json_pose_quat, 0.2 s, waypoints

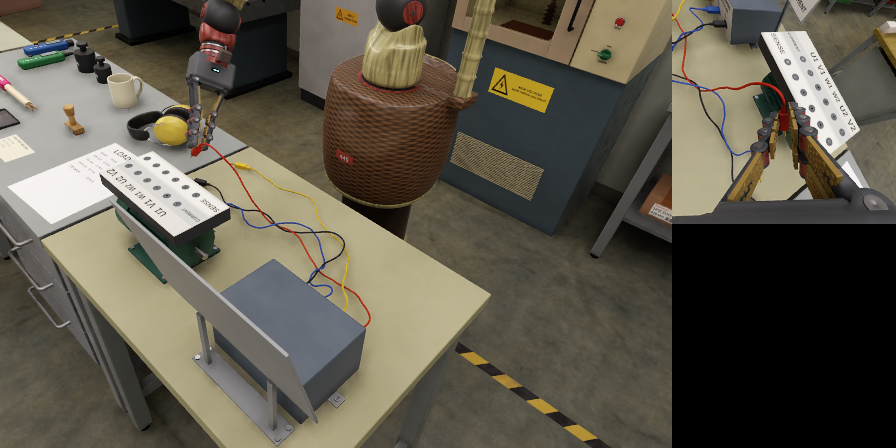R 601 -86 212, 59 40 -70, 80 -41 44, 13. Camera 1095 699 757, -60 -47 -65, -67 74 7
{"arm": {"position": [0.601, -0.086, 0.212], "rotation": [0.012, 0.746, 0.542, 0.387], "gripper": 0.013}}

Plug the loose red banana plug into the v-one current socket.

{"arm": {"position": [0.666, -0.054, 0.252], "rotation": [-0.177, 0.724, 0.472, 0.470], "gripper": 0.000}}
